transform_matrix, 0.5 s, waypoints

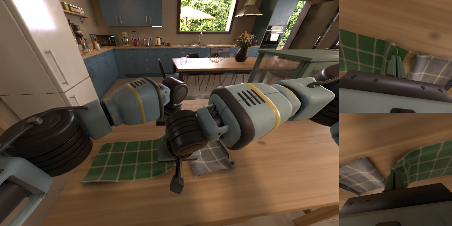R 458 -61 855, 32 3 -95, 2 100 4, 2. L 577 -57 856, -1 9 -100, -2 -100 -9, 2. Base. Head -8 35. Camera 235 -12 1215, 81 -11 -57, -14 -99 0
right matrix: -0.948 0.020 0.317 0.458 0.030 0.999 0.029 -0.061 -0.316 0.037 -0.948 0.855; gripper: 0.002
left matrix: 1.000 -0.023 -0.007 0.577 -0.022 -0.996 0.087 -0.057 -0.009 -0.087 -0.996 0.856; gripper: 0.002
base: 0.000 0.000 0.000
head: -0.141 0.610

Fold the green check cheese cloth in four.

right matrix: -0.948 0.019 0.316 0.458 0.030 0.999 0.029 -0.061 -0.316 0.037 -0.948 0.855; gripper: 0.004
left matrix: 1.000 -0.023 -0.006 0.577 -0.022 -0.996 0.087 -0.058 -0.008 -0.087 -0.996 0.857; gripper: 0.017
head: -0.140 0.612
